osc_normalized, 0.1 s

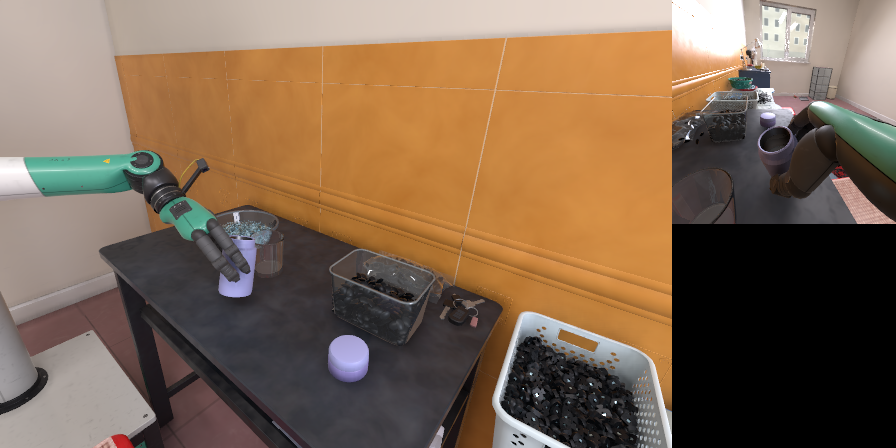R 477 373 90, 41 37 -83, 88 -41 25, 57, tips 21 18 153, 30 95 155, 6 95 155. Camera 980 58 428, -57 72 -40, 77 63 3

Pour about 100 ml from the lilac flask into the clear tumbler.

[-0.010, 0.004, 0.005, -0.023, -0.006, 0.017, 0.29, 0.000, 0.000, 0.000, 0.000, 0.000, 0.000, 0.000, 0.000, 0.000]
